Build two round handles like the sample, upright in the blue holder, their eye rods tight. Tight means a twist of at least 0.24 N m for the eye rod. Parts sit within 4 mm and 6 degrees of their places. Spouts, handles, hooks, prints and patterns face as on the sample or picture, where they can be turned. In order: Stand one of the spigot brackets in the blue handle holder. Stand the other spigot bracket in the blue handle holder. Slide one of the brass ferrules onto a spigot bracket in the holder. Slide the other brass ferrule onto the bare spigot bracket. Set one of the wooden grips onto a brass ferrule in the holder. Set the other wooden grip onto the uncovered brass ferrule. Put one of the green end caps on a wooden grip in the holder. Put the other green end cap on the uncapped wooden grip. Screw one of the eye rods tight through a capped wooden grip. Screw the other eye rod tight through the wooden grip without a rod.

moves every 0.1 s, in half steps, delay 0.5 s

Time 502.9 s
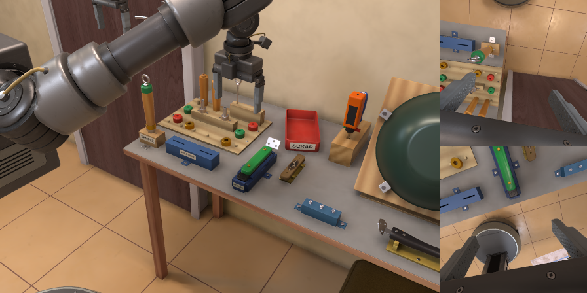C535 R510624476500600500578500438110e505540416 L419604554500600500422500562110e358527542

hold
B501500497
B503500488
B507500476
R503502498 L504500499 B510500464
B512499454
R503502497 B515499445
L502500496 B518499439
R500498497 B519499432
R501500499 L503500500 B520499427
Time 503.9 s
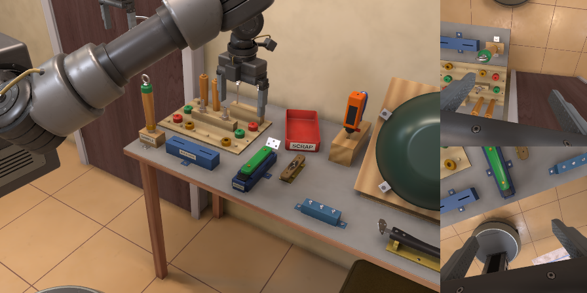C535 R514624471500600500575500434110e506540413 L427604553500600500425500566110e363527544

B521498424
B522498422
B521498425
B520499430
B519499433
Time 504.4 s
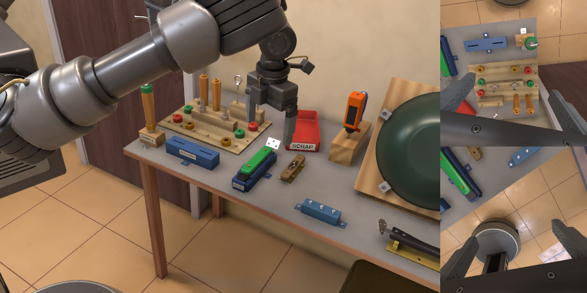C535 R529624437500600500556500417110e506540381 L467604539500600500444500583110e404527546

B517499439
B514499446
R500500500 B512499457
L496498501 B509499467
B506499478
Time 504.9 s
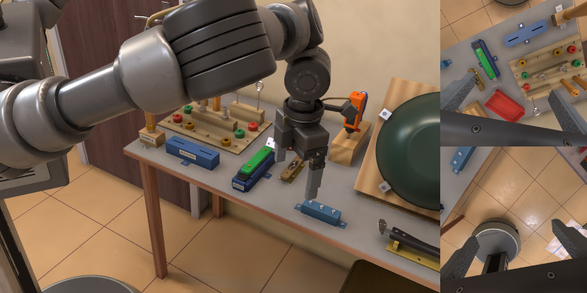C535 R535624400500600500532500405110e499540355 L501604515500600500468500595110e439527539

R497498506 L497500506 B503499490
R499498506 L497500506
hold
hold
hold
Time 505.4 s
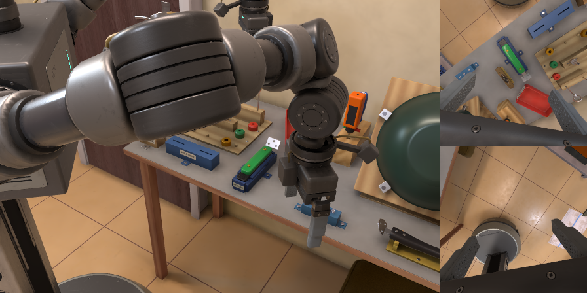C535 R534625374500600500515500401110e489540334 L521604494500600500485500599110e467527527

hold
R500494500 L500494500
R500480502e500482500 L500480502e500482500
R500462502e500464500 L500464502e500464500
R498450500e498454500 L498450500e498454498
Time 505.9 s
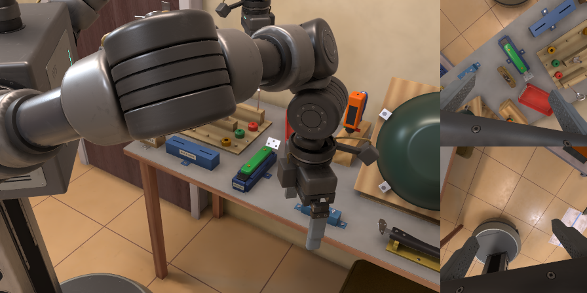C535 R534624375500600500515500401110e489540335 L521604494500600500485500599110e468527527

R498452498e498456500 L498450500e498456498
R500456498e500456500 L500454500e500458498
R500458500e500456500 L500458500e500458500
R500458502e500458500 L500460500e500458500
R500462500e502462500 L500464500e502460502
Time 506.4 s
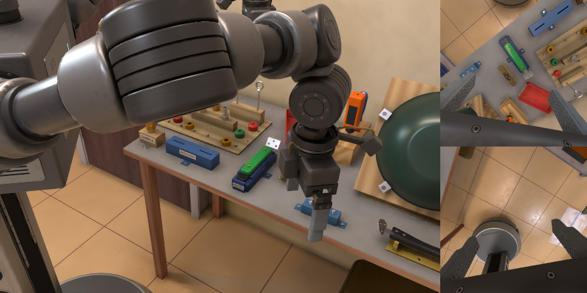C535 R534617375500600500515500401110e489533335 L521597494500600500485500599110e467520527

R500474500e504468499 L500474500e503466505
hold
R500500500
hold
hold
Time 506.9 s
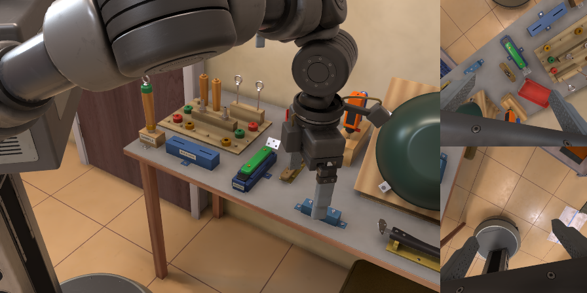C535 R534606375500600500515500401110e489522335 L521585494500600500485500599110e467509527

hold
L495490507500504500460
L495486517500510500460
L492508537500526500460
L487538555500542500460
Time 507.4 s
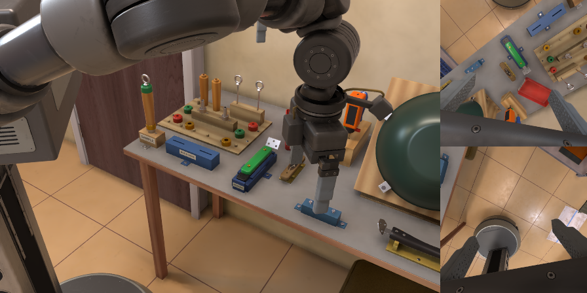C535 R534605375500600500514500401110e489520335 L521584494500600500485500599110e468507527

L486554560500556500460
L486558556500562500460
L488556549500566500462
L489550541500564500500
L489548539500564500500
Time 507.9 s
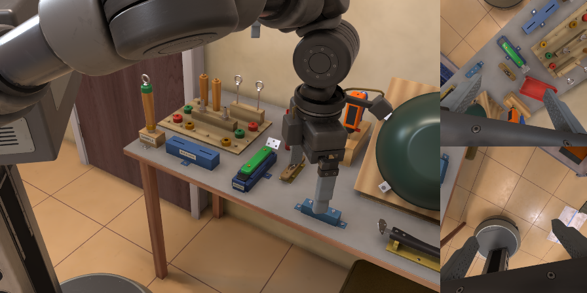C535 R534605374500600500514500401110e489520335 L519586501500600500504500600078e465507533

L489548539500566500500e498528536
L489546541500566500500e501538541
L491544539500566500500e498534536
L492544537500566500500e498536534
L490542533500566500500e497534532
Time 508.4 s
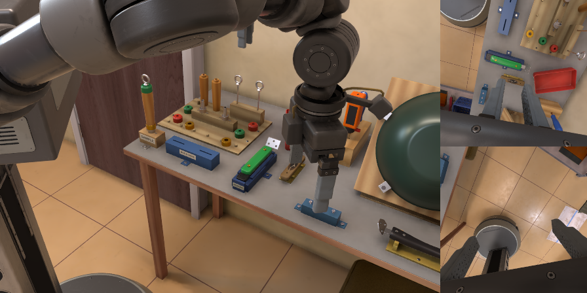C535 R534604375500600500515500401110e489520335 L516601514500600500560500580026e464513545

L490540533500566498500e495528530
L492540533500566498500e495534532
L492542535500566500500e495534528
L492542535500566500500e496534526
L492540533500566500500e493534527
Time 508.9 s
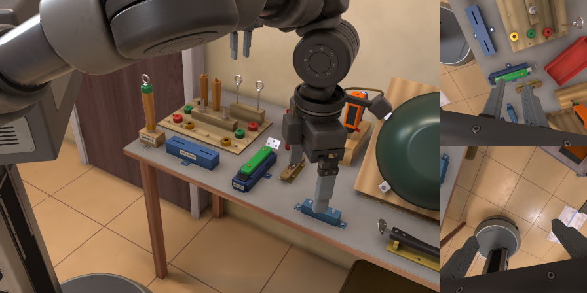C535 R534604375500600500515500401110e489520335 L514612523500600500593500536026e464521553

L490540533500566500500e494532525
L490540533500566498500e491536527
L492540533500566498500e492532523
L492540535500564500500e492534521
L490542535502566500500e490536523
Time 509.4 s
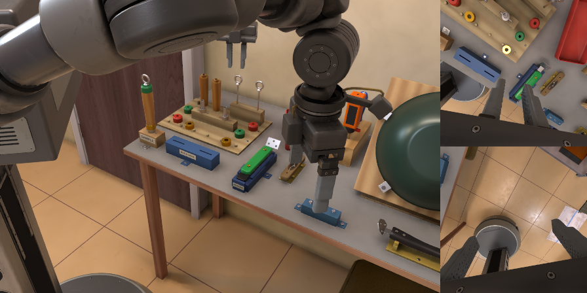C535 R534604375500600500514500401110e489520335 L511625533500600500595500469026e462532562

L490544537500566500500e490534521
L492544537500566500500e488536522
L489546539500566500500e488534520
L490548537500566500500e489534518
L492552537500566498500e489540518
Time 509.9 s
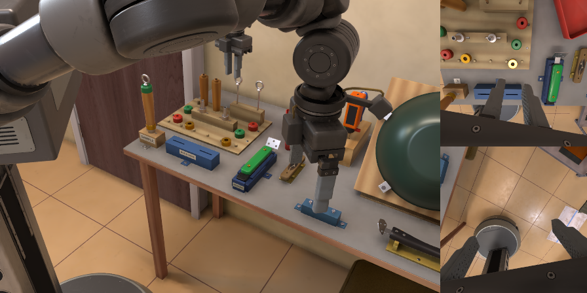C535 R534605375500600500514500401110e489520335 L509636543500600500560500420026e460541569

L492556537500566498500e489540516
L490562537500564500500e492546513
L490568535500564500500e494548509
L493566529500556500500e497544508
Re500498500 L495560519500546498500e497544504
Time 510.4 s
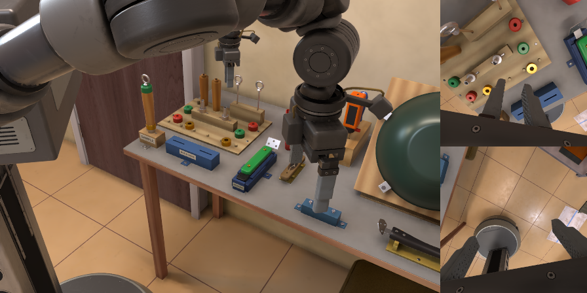C535 R534604375500600500515500401110e489520335 L507648552500600500509500400026e457548573

L496544510500530498500e500532502
L499530504500516500500e505520497
L500512500500506500500e504510499
L498502500500502500500
hold
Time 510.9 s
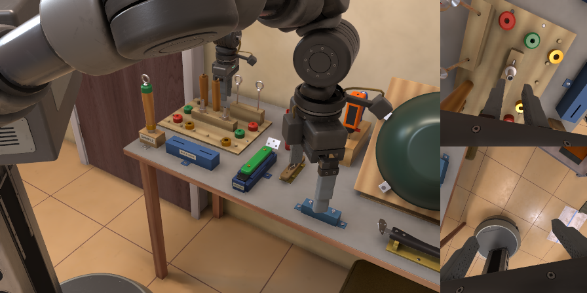C535 R534604375500600500515500401110e489520335 L504665561500600500455500411026e456560576

hold
L500500500
hold
L502508500
L500522502
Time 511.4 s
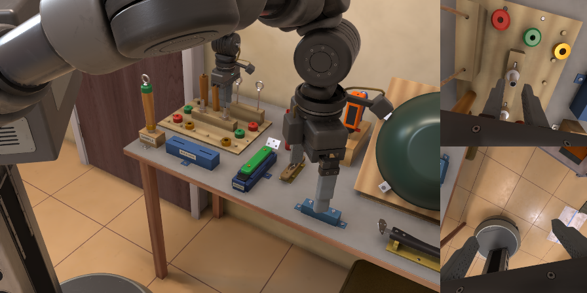C535 R534604375500600500515500401110e489520335 L504670562500600500445500417026e456565576

L500532502
L500538502
L500538500
L500528500
L500514500
hold
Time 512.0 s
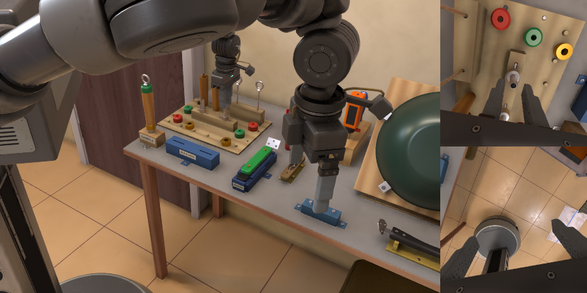C535 R534604375500600500515500401110e489520335 L504673562500600500445500417026e457568575

hold
L500500500500500500481
hold
hold
hold
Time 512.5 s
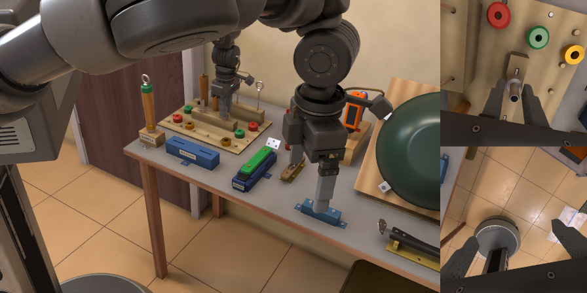C535 R534604375500600500514500401110e489520335 L504680562500600500445500417026e458572574

hold
hold
hold
hold
L500486500
L500470500
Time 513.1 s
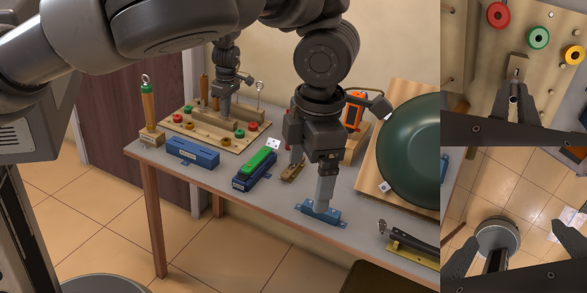C535 R534604375500600500515500401110e489520335 L504681562500600500445500417012e458572574

L500454500
L499444496
L493444481
L488450461
L481466436
Re500500500 L476480417e514486488
L473494406e523490482
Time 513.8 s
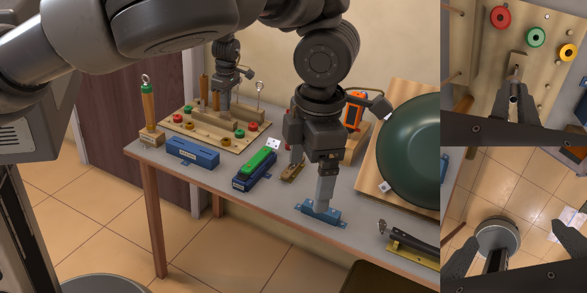C535 R534604375500600500515500401110e489520335 L504673562500600500445500417012e456569575

L472500404500500500500e528498476
L472502406e531506475
L471504408
L472506412
L474506414
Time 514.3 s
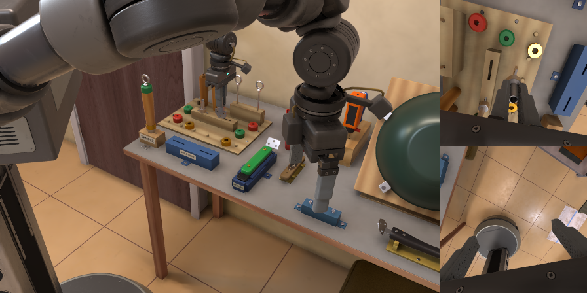C535 R534604375500600500514500401110e489520335 L499664544500600500445500417012e458562574

L478506427
L483506444
L488506461
L494506479
L495504491
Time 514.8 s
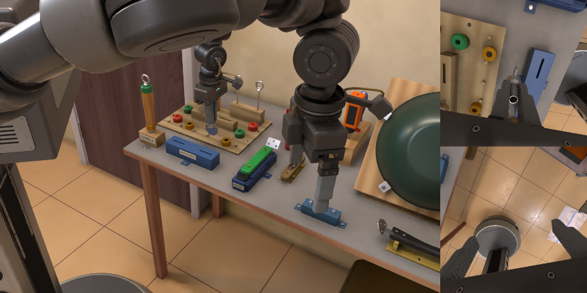C535 R534604375500600500515500401110e489519335 L492665519500600500445500417012e467564565

hold
hold
hold
L500512500
L498526502
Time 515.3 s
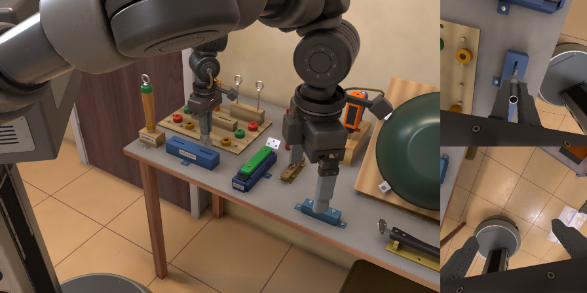C535 R534604375500600500515500401110e489519335 L489667510500600500445500417012e471567560

L498528502
L500522502
L500520500
L500522500
L500528500e503514494
L500532500
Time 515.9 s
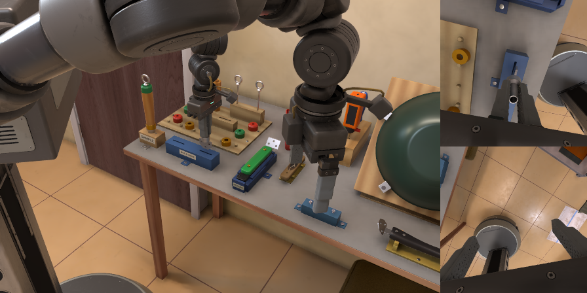C535 R534604375500600500514500401110e489519335 L488670510500600500445500417012e471570559

L500528500
L500520500
hold
hold
hold
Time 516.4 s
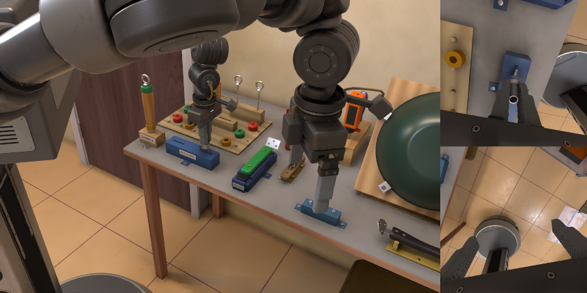C535 R534605375500600500514500401110e489520335 L488677510500600500445500417012e472574558

L500502500500500500512
hold
hold
hold
L500498500
L498488500
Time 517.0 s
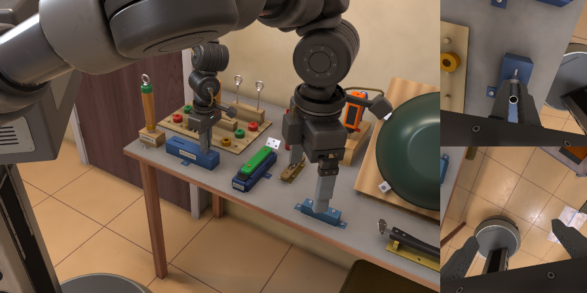C535 R534604375500600500515500401110e489520335 L489681510500600500445500417012e472576558

L500472502
L500448512
L497432528
L495438554
L492456580
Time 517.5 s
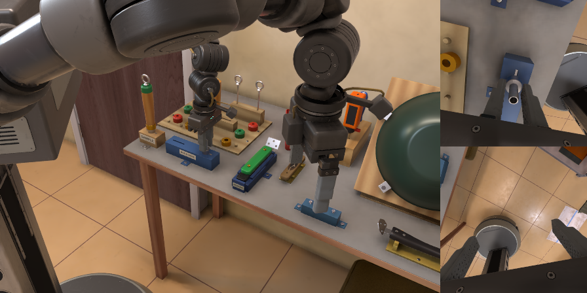C535 R534604375500600500515500401110e489520335 L488681510500600500445500417024e472576558

L493478598
L493496602e437484560
L493504602e438490552
L493506600e439496546
L493508602
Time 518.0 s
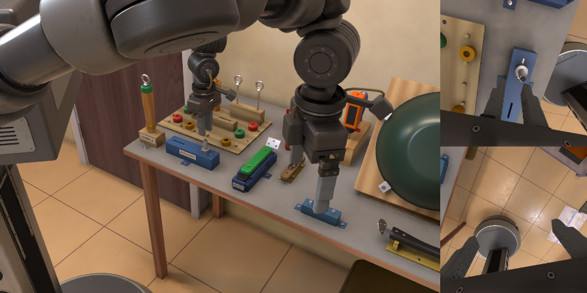C535 R534605375500600500515500401110e489520335 L488667519501600500445500417024e464565568

L493510602500498500500
L493512600
L494512592e455514525
L495510578e464514518
L495508562e478510512
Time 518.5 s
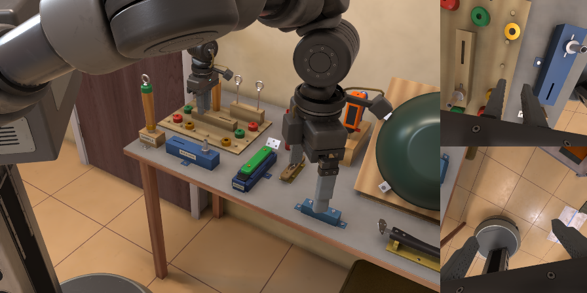C535 R534604375500600500515500401110e489520335 L486666546500600500445500417024e447563582

L497508542
L498508524
L500504510
hold
hold
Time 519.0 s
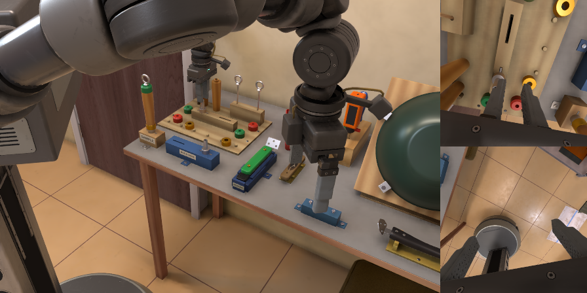C535 R534604375500600500515500401110e489520335 L484669570500600500445500416024e436566588

hold
hold
L500514500
L500528502
L500538502
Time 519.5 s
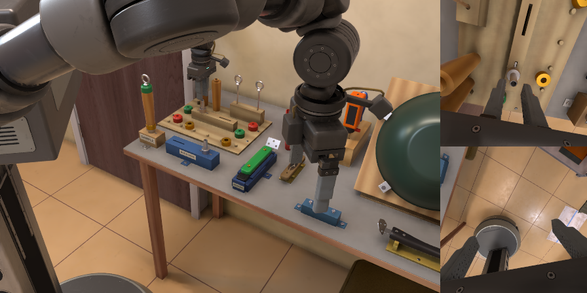C535 R534604375500600500514500401110e489520335 L484670575500600500445500416024e435566589

L500540500
L500532500
L500520500
hold
hold
L498500498500500500483
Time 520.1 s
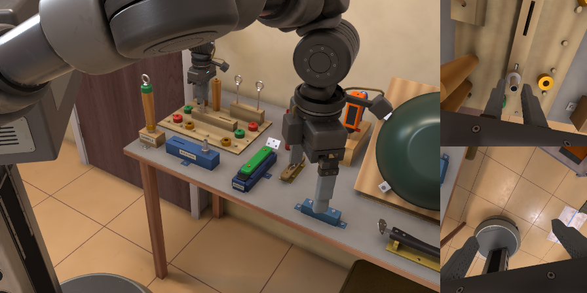C535 R534604375500600500515500401110e489520335 L484677575500600500446500416024e437570588

hold
L500500500
hold
hold
hold
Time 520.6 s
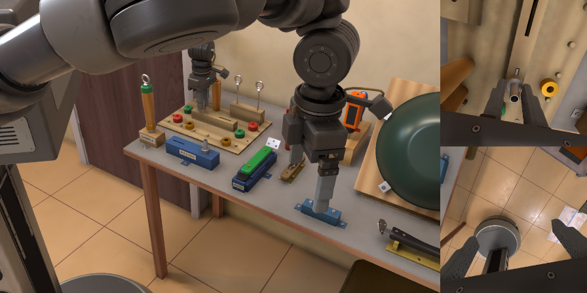C535 R534604375500600500515500401110e489520335 L484680575500600500445500416024e438572587

L500486500
L500470500
L500454500
L499444496
L493444481
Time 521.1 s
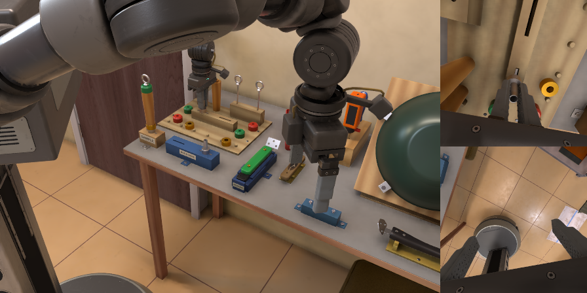C535 R534604375500600500514500401110e489520335 L484680575500600500445500416012e438572587

L486452463
L478466437
L471480420e509488497
L467492411
L467500407
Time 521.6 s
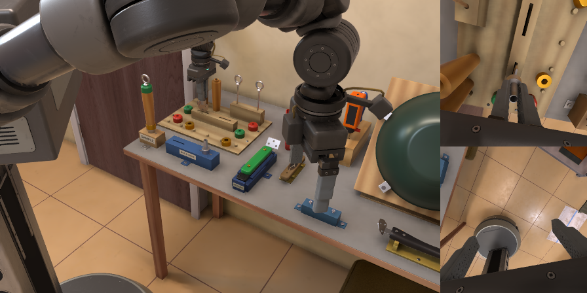C535 R534604375500600500514500401110e489520335 L483669574500600500446500416012e434566589

L467504407
L467504409500502500500
L468504413e552504470
L471504418
L475504431
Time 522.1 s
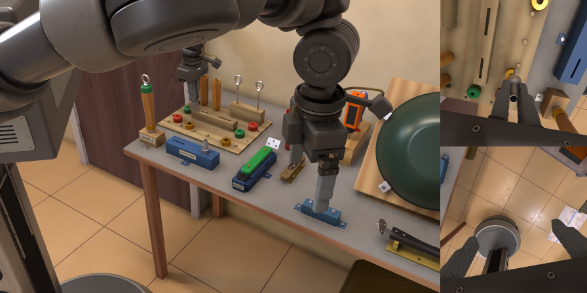C535 R534604375500600500514500401110e489519335 L477664555500600500445500416012e435564589

L481506446
L488508465
L491506480
L495504491
hold
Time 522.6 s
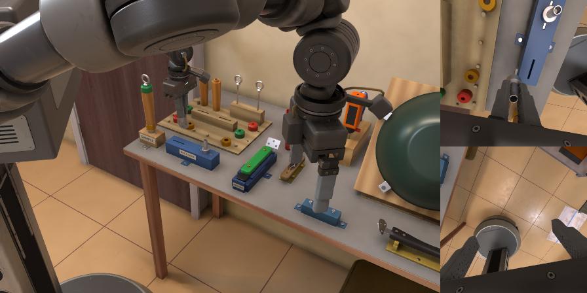C535 R534604375500600500515500401110e489519335 L468665530501600501445501417012e450567580

hold
hold
L500512500
L500526500
L500528500
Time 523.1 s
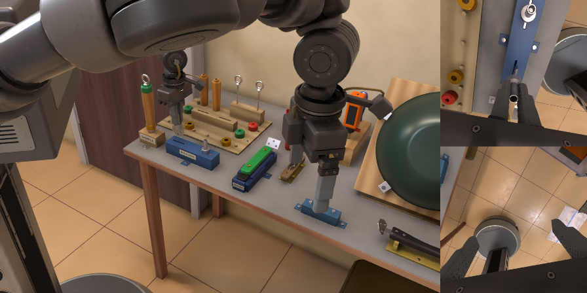C535 R534604375500600500515500401110e489519335 L466667525500600500445500417012e454569577

L500524500
L500522500
L498522500
L500526500
L500532500
L502528498
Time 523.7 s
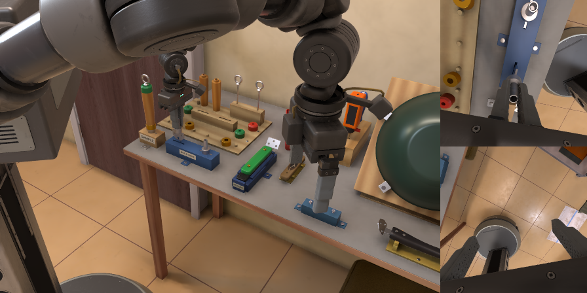C535 R534604375500600500514500401110e489519335 L466671525500600500445500417012e454573577

L500522500
hold
hold
L500502500500500500512
hold
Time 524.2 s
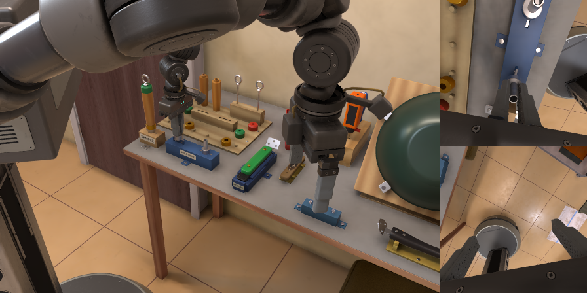C535 R534604375500600500514500401110e489519335 L466679525500600500445500417012e454578576

hold
hold
L500498500
L500490498
L500482498
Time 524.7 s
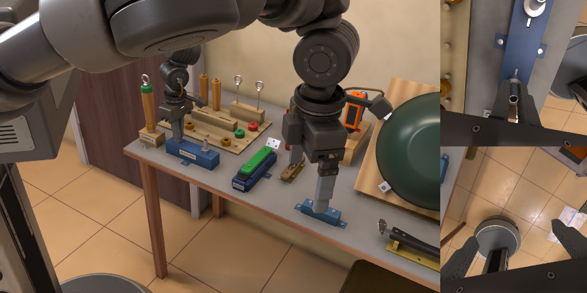C535 R534604375500600500515500401110e489519335 L466681525500600500445500417012e454579576

L500474500
L504464503e504470503
L519460505e508462499
L539462509500500502516
L568478516
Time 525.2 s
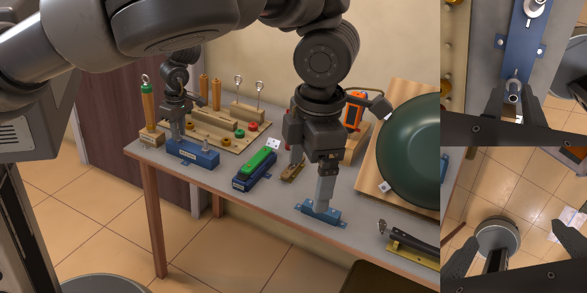C535 R534604375500600500514500401110e489519335 L466680525500600500445500417024e454579576

L590496521
L599512525
L599522525
L592534522
L582544518
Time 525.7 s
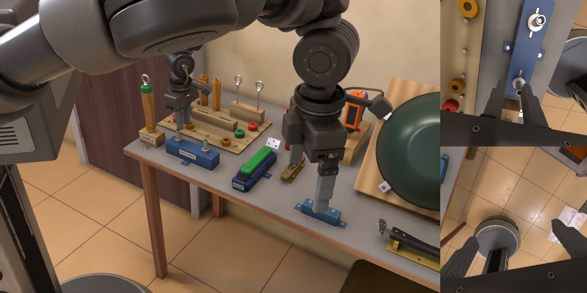C535 R534604375500600500514500401110e489520335 L474670527500600500445500417031e456570576

L558552514
L537552510e521530471
L517540507e511518484
L506526503
L500512500500498498500
